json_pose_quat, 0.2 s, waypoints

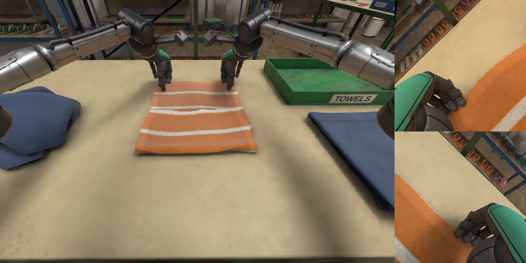R 786 -107 17, 0 0 -100, 99 12 0, 38, tips 15 20 125, 21 73 126, 4 73 125, -12 74 122, -28 76 109. L 782 110 17, 0 0 -100, -99 13 0, 38, tips 15 -21 124, 21 -73 125, 4 -73 125, -13 -74 122, -28 -76 109. Base. Head 0 24. Camera 238 0 304, 72 0 -69, 0 -100 0
{"right": {"position": [0.786, -0.107, 0.017], "rotation": [0.002, 0.661, 0.750, -0.001], "gripper": 0.038, "thumb": [0.015, 0.020, 0.125], "index": [0.021, 0.073, 0.126], "middle": [0.004, 0.073, 0.125], "ring": [-0.012, 0.074, 0.122], "little": [-0.028, 0.076, 0.109]}, "left": {"position": [0.782, 0.110, 0.017], "rotation": [0.001, 0.661, -0.751, 0.002], "gripper": 0.038, "thumb": [0.015, -0.021, 0.124], "index": [0.021, -0.073, 0.125], "middle": [0.004, -0.073, 0.125], "ring": [-0.013, -0.074, 0.122], "little": [-0.028, -0.076, 0.109]}, "base": [0.000, 0.000, 0.000], "head": [-0.002, 0.421]}

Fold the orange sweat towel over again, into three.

{"right": {"position": [0.786, -0.107, 0.012], "rotation": [0.001, 0.661, 0.750, -0.002], "gripper": 0.024, "thumb": [0.016, 0.033, 0.122], "index": [0.021, 0.066, 0.124], "middle": [0.004, 0.070, 0.124], "ring": [-0.012, 0.068, 0.122], "little": [-0.028, 0.070, 0.109]}, "left": {"position": [0.782, 0.110, 0.012], "rotation": [0.002, 0.661, -0.751, -0.001], "gripper": 0.022, "thumb": [0.016, -0.036, 0.121], "index": [0.021, -0.065, 0.124], "middle": [0.004, -0.069, 0.124], "ring": [-0.013, -0.069, 0.122], "little": [-0.028, -0.070, 0.109]}, "head": [-0.003, 0.421]}
